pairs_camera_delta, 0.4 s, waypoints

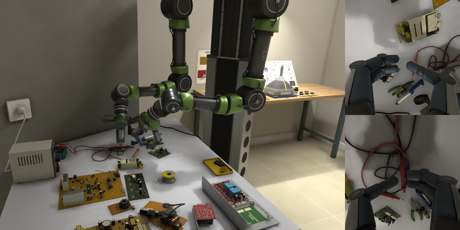R -239 134 1219, -7 95 31, -21 -31 93, 15, tips 0 -16 128, 12 16 130, -12 15 130. L -116 134 1111, -19 92 33, -96 -25 14, 14, tips 0 16 129, 12 -15 131, -12 -15 131. Base. Camera 543, 2 -95 -31

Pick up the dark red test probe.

R: position x=-1 y=+22 z=+8 rotation rx=-0.6 ry=-0.3 rz=+2.1 grip=-2 thumb thumb_x=+0 thumb_y=+1 thumb_z=+1 index index_x=+0 index_y=-2 index_z=+0 middle middle_x=+0 middle_y=-1 middle_z=+1 | L: position x=+0 y=+0 z=+0 thumb thumb_x=+0 thumb_y=+0 thumb_z=+0 index index_x=+0 index_y=+0 index_z=+0 middle middle_x=+0 middle_y=+0 middle_z=+0 | base forward=+0 left=+0 turn_left=+0.0
